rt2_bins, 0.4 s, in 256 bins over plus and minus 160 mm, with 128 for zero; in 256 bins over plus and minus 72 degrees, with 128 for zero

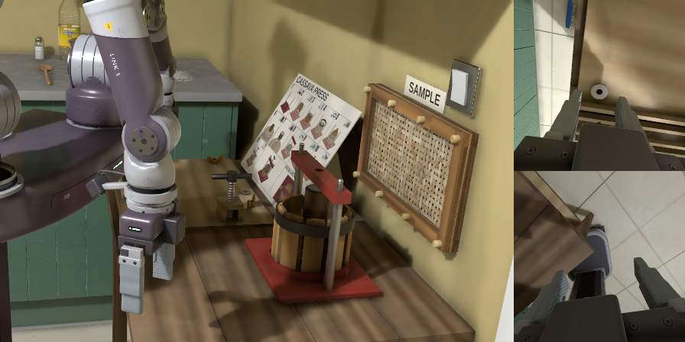R 311 -158 143, 0 0 -100, 0 -100 0, 94. L -33 700 55, 0 0 -100, 51 -86 0, 49. Base. Camera 653 -962 624, -23 92 -33, 96 26 7

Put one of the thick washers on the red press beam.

0 128 128 128 128 128 128 0 128 128 111 128 128 128 160 128 128 128
